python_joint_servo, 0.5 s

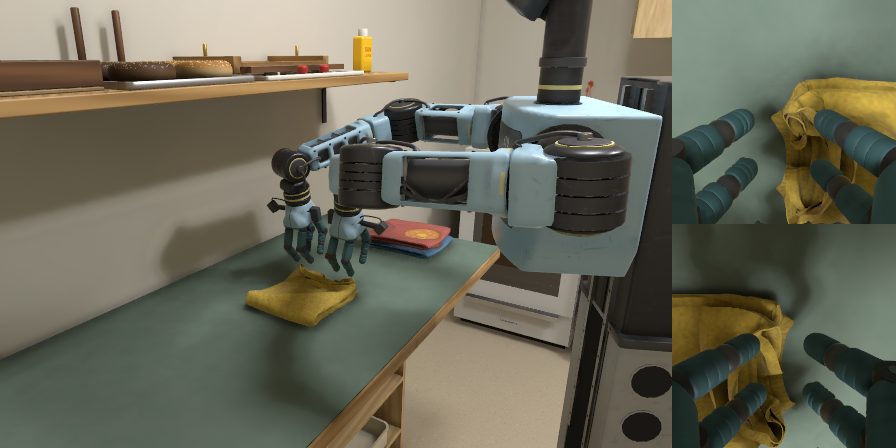R joints 91 41 -105 84 -90 86 -25, 509 -252 874, -12 -16 -98, -37 -91 19, 26, tips 19 -22 131, 19 20 131, -19 20 131, -19 -20 131. L joints 87 -18 -103 63 -86 66 148, 404 -210 873, 1 -21 -98, 37 91 -20, 36, tips 19 26 131, 19 -26 131, -19 -26 131, -19 26 131. Torso joints 684. Base. Camera 252 833 1315, 16 -93 -32, -99 -17 -1
right.servo_j([1.585, 0.710, -1.839, 1.459, -1.570, 1.509, -0.430])
right.gripper.move(0.026)
right.move_thumb(0.019, -0.022, 0.131)
right.move_index(0.019, 0.020, 0.131)
right.move_middle(-0.019, 0.020, 0.131)
right.move_ring(-0.019, -0.020, 0.131)
left.servo_j([1.513, -0.307, -1.793, 1.095, -1.498, 1.148, 2.584])
left.gripper.move(0.036)
left.move_thumb(0.019, 0.026, 0.131)
left.move_index(0.019, -0.026, 0.131)
left.move_middle(-0.019, -0.026, 0.131)
left.move_ring(-0.019, 0.026, 0.131)
torso.move(0.684)
base.move(0.000, 0.000, 0.000)

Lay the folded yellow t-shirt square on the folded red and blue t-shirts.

right.servo_j([1.603, 0.702, -1.820, 1.454, -1.545, 1.533, -0.433])
right.gripper.move(0.044)
right.move_thumb(0.019, -0.032, 0.131)
right.move_index(0.019, 0.032, 0.131)
right.move_middle(-0.019, 0.032, 0.131)
right.move_ring(-0.019, -0.032, 0.131)
left.servo_j([1.549, -0.284, -1.780, 1.132, -1.490, 1.177, 2.595])
left.gripper.move(0.043)
left.move_thumb(0.019, 0.032, 0.131)
left.move_index(0.019, -0.032, 0.131)
left.move_middle(-0.019, -0.032, 0.131)
left.move_ring(-0.019, 0.032, 0.131)
